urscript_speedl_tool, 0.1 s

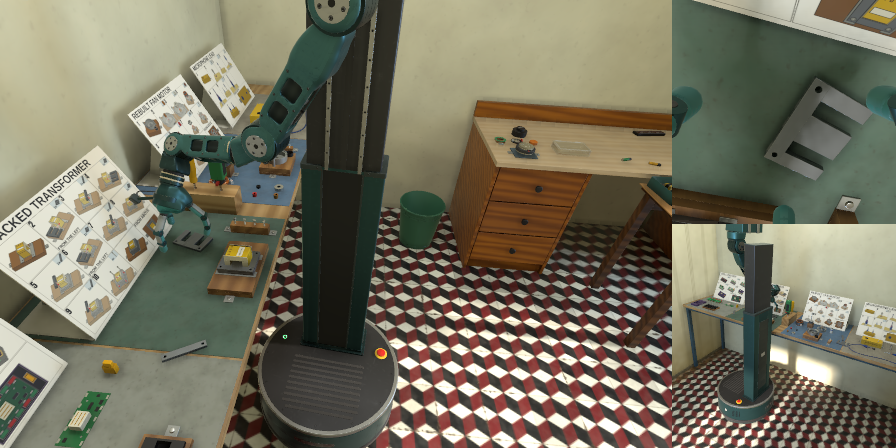R -407 709 854, 0 100 0, 35 0 94, 122, tips 0 -69 152, 60 35 153, -60 35 152. Base. Camera 1573, 3 61 79, 100 -4 0

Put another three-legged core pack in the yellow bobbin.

speedl(in_tool([-0.009, -0.004, 0.116, 0.00, 0.00, 0.00]), a=5)
rq_move(45)
set_thumb([0.000, 0.000, 0.000])
set_index([0.000, 0.000, 0.000])
set_middle([0.000, 0.000, 0.000])
set_base([0.000, 0.000, 0.00])
